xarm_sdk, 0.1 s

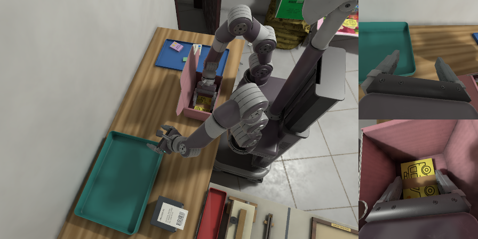R 294 32 24, 0 68 -73, 100 0 0, 86. L 427 313 172, 78 -21 -59, -27 -96 -2, 94. Base. Camera 143 567 1056, 22 -37 -90, -95 -31 -11
right.set_servo_cartesian([294.4, 31.5, 23.8, -180.0, -43.1, 89.8])
right.set_gripper_position(774)
left.set_servo_cartesian([427.3, 312.6, 171.7, -177.9, -54.1, -17.5])
left.set_gripper_position(850)
base.move(0.0, 0.0, 0.0)

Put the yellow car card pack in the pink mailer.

right.set_servo_cartesian([294.6, 31.5, 22.6, -180.0, -43.0, 89.8])
right.set_gripper_position(751)
left.set_servo_cartesian([427.6, 312.7, 171.7, -177.8, -54.1, -17.6])
base.move(0.0, -0.1, 0.0)
